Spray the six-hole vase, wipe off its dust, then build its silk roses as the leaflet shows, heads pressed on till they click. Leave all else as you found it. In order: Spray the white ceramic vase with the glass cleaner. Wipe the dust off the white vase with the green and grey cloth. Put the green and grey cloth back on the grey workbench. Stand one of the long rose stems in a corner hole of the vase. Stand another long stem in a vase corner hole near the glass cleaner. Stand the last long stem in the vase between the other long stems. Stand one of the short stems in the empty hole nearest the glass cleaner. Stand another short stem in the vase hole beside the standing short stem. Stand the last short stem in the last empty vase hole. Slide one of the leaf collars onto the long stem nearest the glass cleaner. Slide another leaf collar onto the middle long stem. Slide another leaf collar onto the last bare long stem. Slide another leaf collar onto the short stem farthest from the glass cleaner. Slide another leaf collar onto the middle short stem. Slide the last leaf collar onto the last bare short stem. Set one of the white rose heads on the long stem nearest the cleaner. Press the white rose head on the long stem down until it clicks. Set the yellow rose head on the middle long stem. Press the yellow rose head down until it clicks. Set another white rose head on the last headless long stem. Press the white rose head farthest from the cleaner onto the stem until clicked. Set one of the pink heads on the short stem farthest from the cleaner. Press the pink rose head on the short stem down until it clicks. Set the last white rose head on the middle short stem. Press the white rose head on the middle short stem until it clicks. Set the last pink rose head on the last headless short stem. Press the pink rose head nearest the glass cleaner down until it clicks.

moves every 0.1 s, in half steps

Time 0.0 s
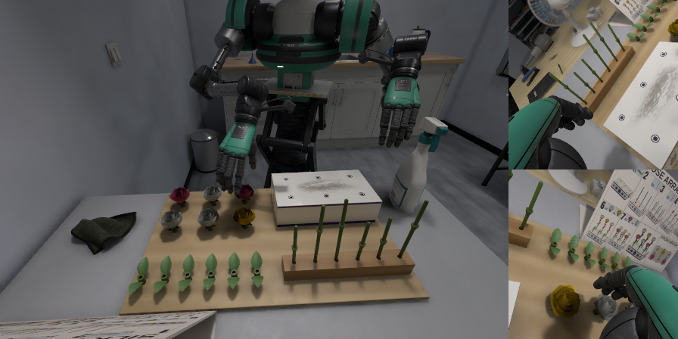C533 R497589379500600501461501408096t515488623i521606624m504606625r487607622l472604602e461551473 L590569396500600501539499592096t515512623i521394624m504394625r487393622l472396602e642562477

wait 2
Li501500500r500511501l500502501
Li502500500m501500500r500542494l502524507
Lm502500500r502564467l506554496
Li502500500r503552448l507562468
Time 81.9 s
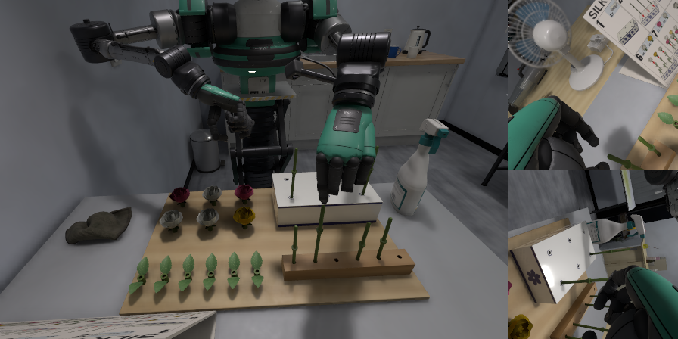C533 R492564380516585449596500529015t517526606i518567607m507544574r490540566l478539560e393513441 L533564330503600503540496592010t515471624i515435626m506457574r490460566l478461559e577533424

L499542496t499499501i500503500
L500552497t500496500i501505500
L503548500t500496500i501506500
L501528502t500495500i501506500
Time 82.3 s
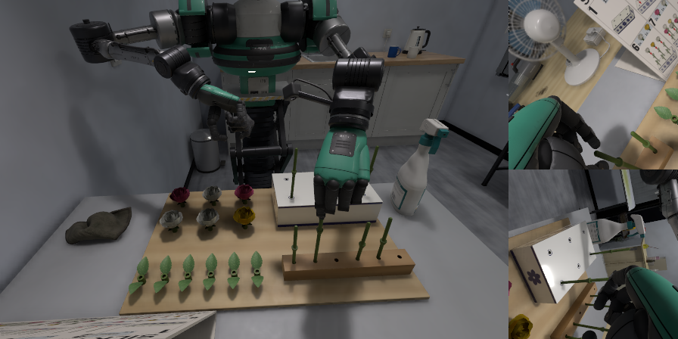C533 R492564379516585449596500529015t517526606i518567607m507544574r490540566l478539560e393513441 L533573329504600504539495592007t515469624i516438626m506457574r490460566l478461559e576535425

Lt500496500i500506500
L498500501t500496500i500506500
Lt500496500i501506500
Lt500496500i501506499
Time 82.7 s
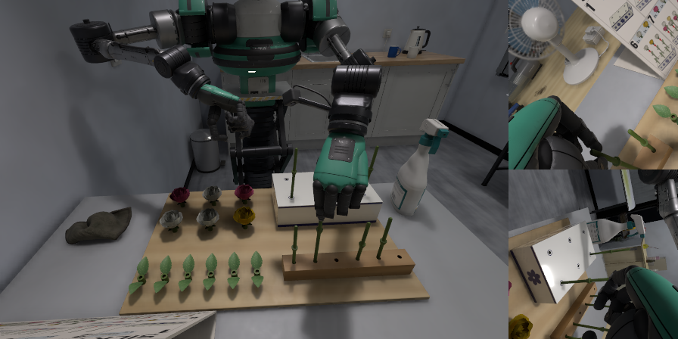C533 R492564380516585449596500529015t517526606i518567607m507544574r490540566l478539560e393513441 L533575329503600503539495592000t515464625i516445626m506457574r490460566l478461559e576536426

Lt500497499i501505498r500500499
Lt501492497i501508496m501500498r500500497l501499498
Lt501488495i502511495m501500497l501499497
Lr500500497
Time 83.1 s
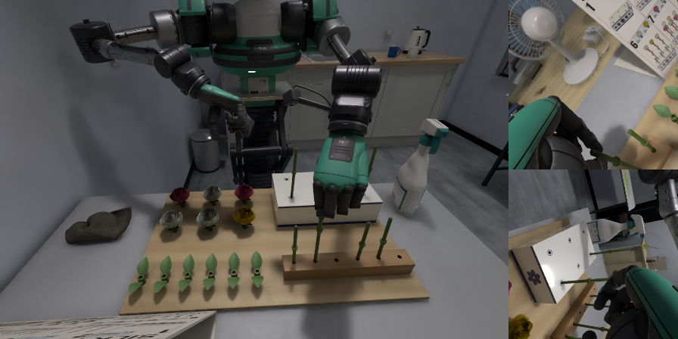C533 R492564379516585449596500529015t517526606i518567607m507544574r490540566l478539560e393513441 L533575329503600504539495592000t515463624i516446625m506457572r490460564l479461558e576536426

Li502511496m500500497r500500497l501499498
L500496500t501489497m500500497r500500497l501500498
L500484500m500500497r500500497l500500498
L500470500
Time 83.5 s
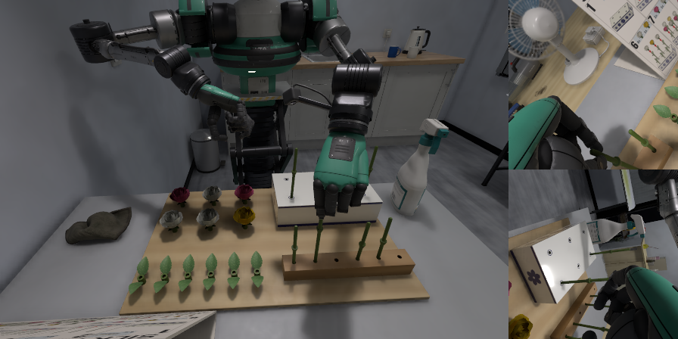C533 R492564379516585449596500529015t517526606i518567607m507544574r490540566l478539560e393513441 L533574329503600504539495592000t515463624i517446625m507457569r490460561l479460555e576536425

L500452503m500500497r500499497l500500498
L500440510
L509430529m500500497r500499497l500499498e533488502
Re500494500 L518428553
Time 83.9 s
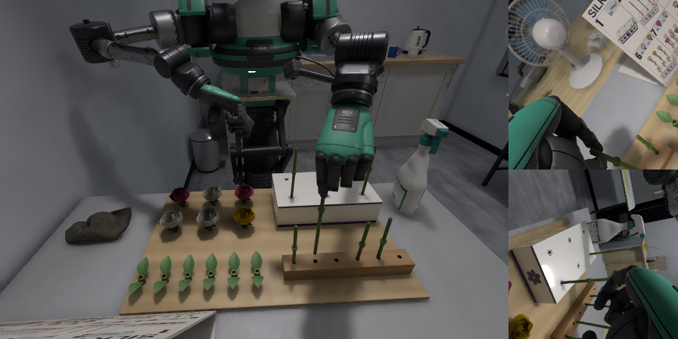C533 R492564379516585449596500529015t517526606i518567607m507544574r490540566l478539560e393513441 L533562332504600503539496592000t515463624i517446625m507456566r490459558l479460553e579533425

L526434569m500499497r500499498l500499498
L529442577501500502500
L533458584500500503500
L537474589495500504500
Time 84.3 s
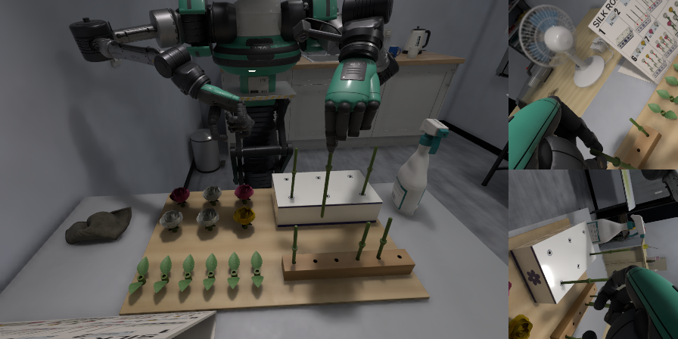C533 R492564380516585449596500529015t517526606i518567607m507544574r490540566l478539560e393513441 L539549348502600502539497592000t515463624i517446625m507455563r490458556l478459551e592536431

L541486591494500505500
L544492591494500505500
L541496585495502504500
L535498575497502503500
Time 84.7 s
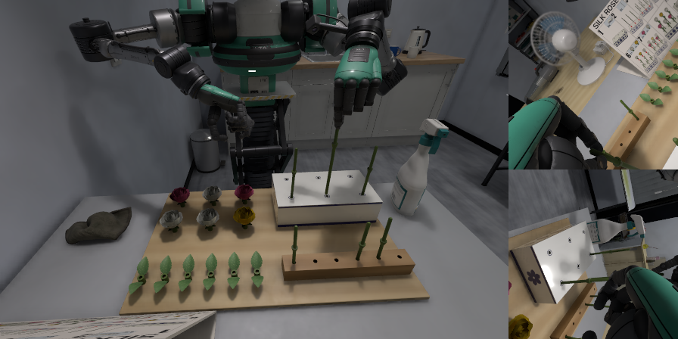C533 R492564380516585449596500529015t517526606i518567607m507544574r490540566l478539560e393513441 L547547366499600496539504592000t515463624i517446625m507455563r490458556l478459551e607542445

L522500549
L512500524
L504500507
hold
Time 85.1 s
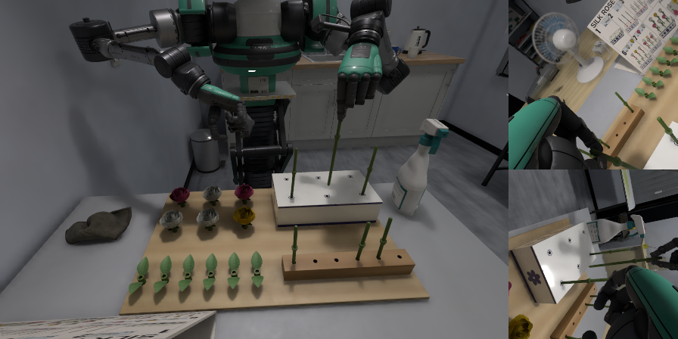C533 R492564380516585449596500529015t517526606i518567607m507544574r490540566l478539560e393513441 L551547373498600495539505592000t515463624i517446625m507455563r490458556l478459551e611543450

Lt502489496r499499500l500499500
hold
L501502502
L501518504
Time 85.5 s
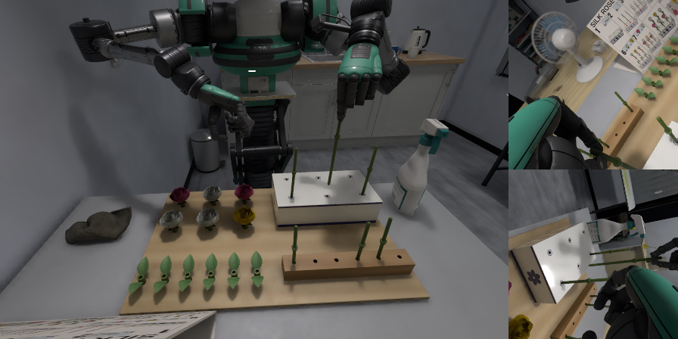C533 R492564380516585449596500529015t517526606i518567607m507544574r490540566l478539560e393513441 L551547373498600496539504592000t516463624i517446625m507455563r490457556l478458551e611543450

L502536506
L502538506
L503530503
L501516502
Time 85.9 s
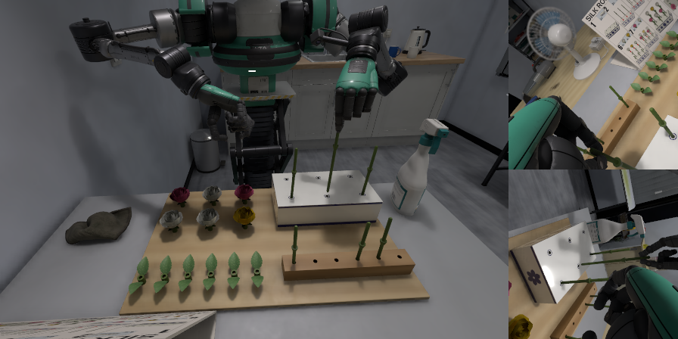C533 R492564380516585449596500529015t517526606i518567607m507544574r490540566l478539560e393513441 L551554374498600496539504592000t516463624i517446625m507455563r489457556l478458551e612546454

L500506500
hold
hold
L499498498
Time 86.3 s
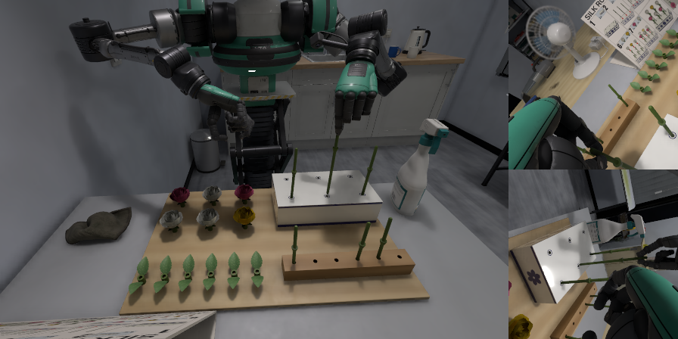C533 R492564380516585449596500529015t517526606i518567607m507544574r490540566l478539560e393513441 L551555374498600496539504592000t516463624i517446625m507455563r489457556l478458551e612546455

L498498494
hold
hold
hold
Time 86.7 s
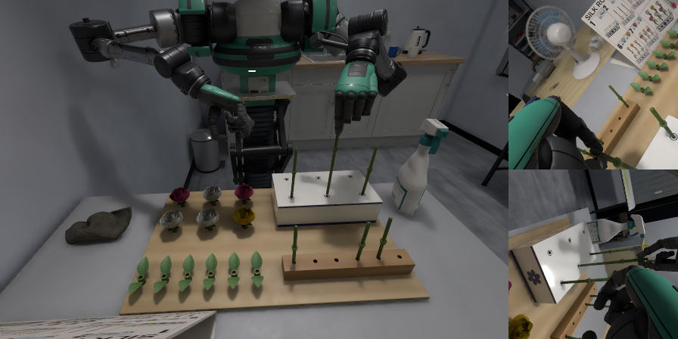C533 R492564380516585449596500529015t517526606i518567607m507544574r490540566l478539560e393513441 L551555373498600496539504592000t516463624i517446625m507455563r489457556l478458551e612546454

L500502500
L500504500
L500508500
L500510500
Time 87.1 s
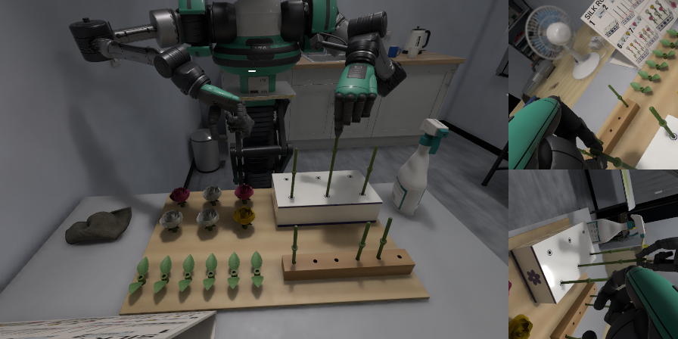C533 R492564380516585449596500529015t517526606i518567607m507544574r490540566l478539560e393513441 L551556373498600496539504592000t516463624i517446625m507455563r489457556l478458551e612546454

L500508500
hold
hold
hold
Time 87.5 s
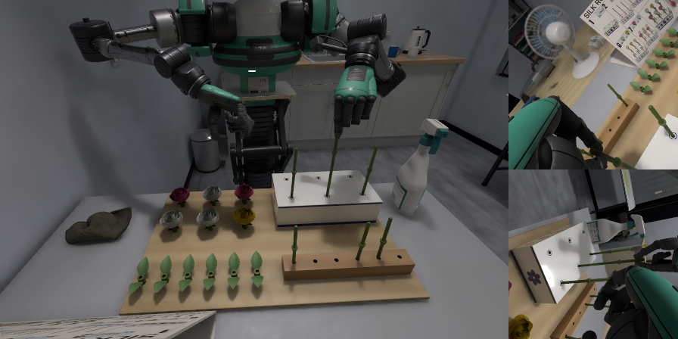C533 R492564380516585449596500529015t517526606i518567607m507544574r490540566l478539560e393513441 L551557373498600496539504592000t516463624i517446625m507455563r489457556l478458551e612546455

L500518500
L500536500t502492497i501509497
L500546500t500497499i500503499
L500546500t500501500i500499500
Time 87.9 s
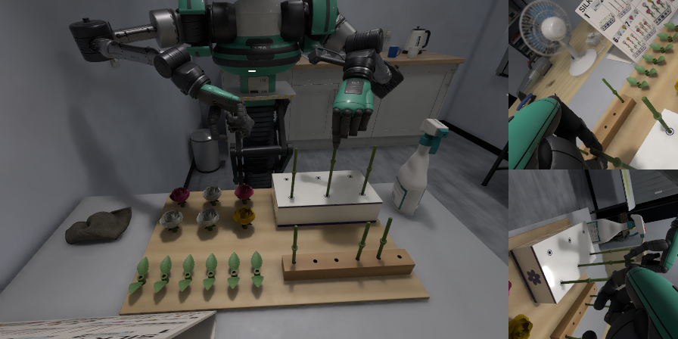C533 R492564380516585449596500529015t517526606i518567607m507544574r490540566l478539560e393513441 L551565373498600496539504592000t516463624i516445626m507455563r489457556l478458551e612548457

L500538500t500501500i500499500
L500526500t500502500i500498500
L498514501t500502500i500498500
Lt500506500i499493500m500500502r500501501l500501501
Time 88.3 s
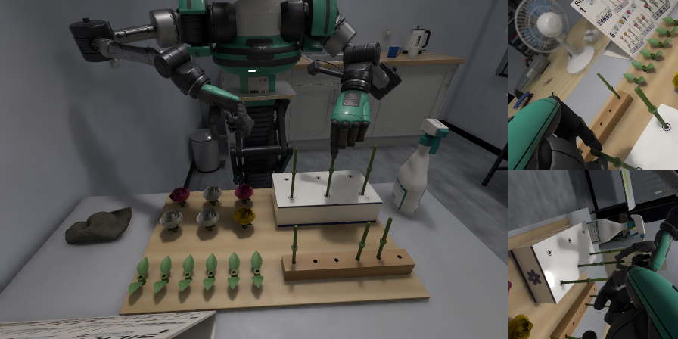C533 R492564380516585449596500529015t517526606i518567607m507544574r490540566l478539560e393513441 L550570373498600496539504592002t515466624i516443626m507455563r489457556l478458551e612550459

Lt500506500i499492500m500502504r500502504l500500503
L500498500t500504500m500501507r500501503l500501504
Lm500500504r500501507l501502506
L500496500m500500503
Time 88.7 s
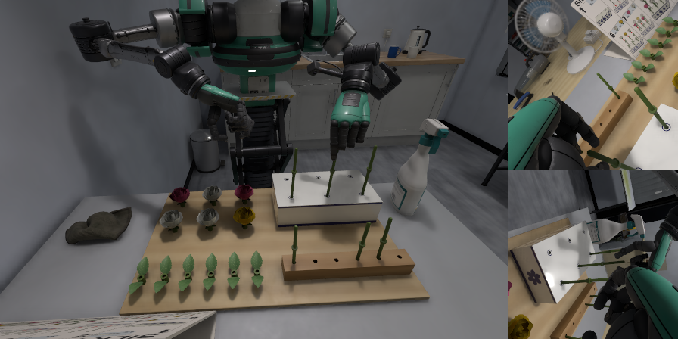C533 R492564380516585449596500529015t517526606i518567607m507544574r490540566l478539560e393513441 L550570373498600496539504592010t515471624i515435626m507456569r490459562l478460556e612550459

L500480500m500500502r500500504l501501502
L502460496r500500502l501500502
L515450480m499500502r500500502
L531452459500500497500m499500502
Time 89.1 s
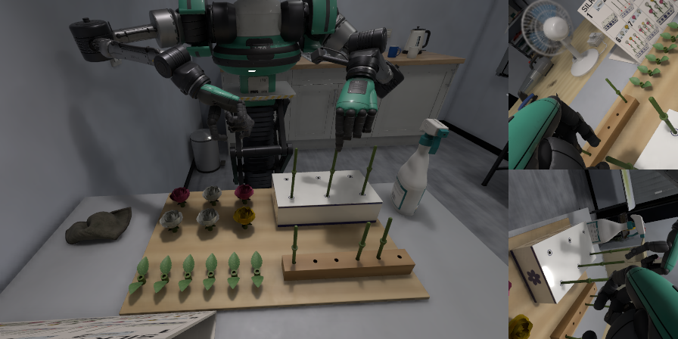C533 R492564380516585449596500529015t517526606i518567607m507544574r490540566l478539560e393513441 L552563372498600496539505592010t515471624i515435626m507457571r490459565l479461559e612548456

L546476433501500494500m500500502
L552504416501498494500m500500502
L546528408502498496500m500500502
L536542406500500497500
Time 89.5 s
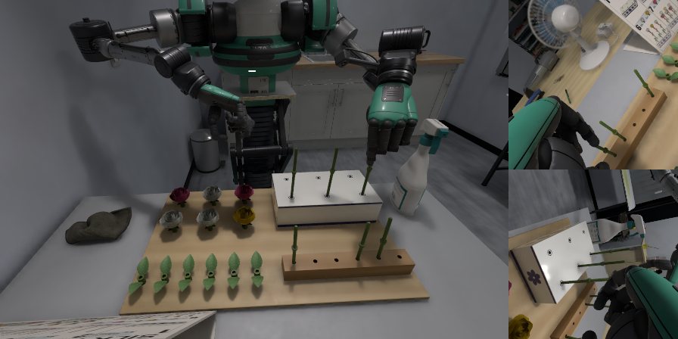C533 R492564380516585449596500529015t517526606i518567607m507544574r490540566l478539560e393513441 L563564353502600498539501592010t515471624i515435626m506457573r490459566l479460559e608544448

L528554407m500499501
L521558413
L516550428
L511536447
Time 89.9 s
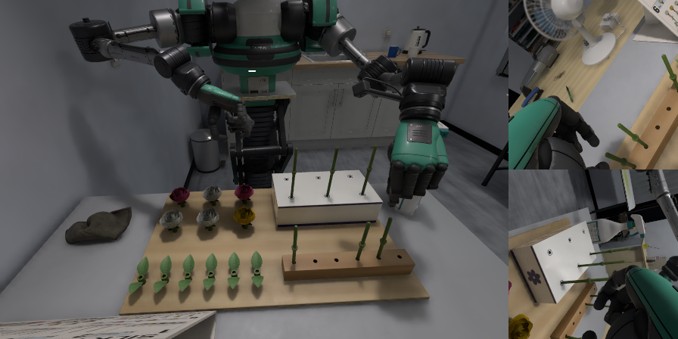C533 R492564379516585449596500529015t517526606i518567607m507544574r490540566l478539560e393513441 L567574336502600498539501592010t515471624i515435626m506456574r490459566l479460559e599542439

L506518472
L501506492
hold
hold
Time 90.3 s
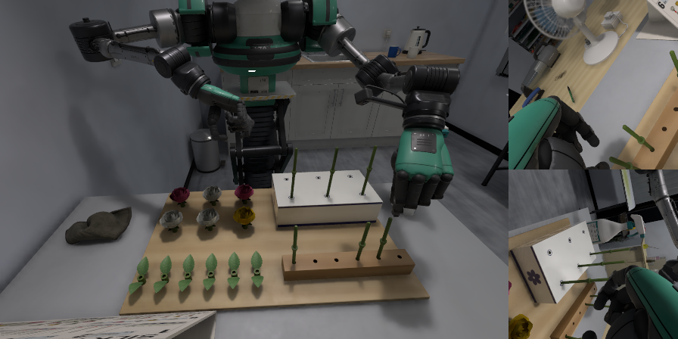C533 R492564380516585449596500529015t517526606i518567607m507544574r490540566l478539560e393513441 L567576333503600497539502592010t515471624i515435626m506456574r490459566l479460559e597541437

L500524500
L500546500500500497500t499498501i500504500
L500556500t499496501i500506500
L502548499t500496500i501506500
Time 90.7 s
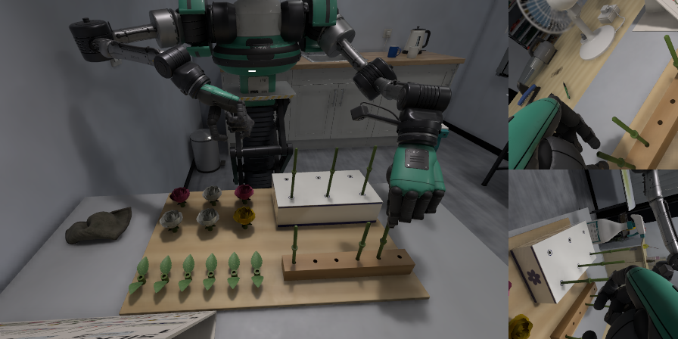C533 R492564379516585449596500529015t517526606i518567607m507544574r490540566l478539560e393513441 L568584333504600497539501592007t515469625i515438626m506456574r490459566l479460559e596544438

L502530499t500494500i501507500
Lt500494500i501506500
Lt500495500i500506500
Lt500494499i500506499
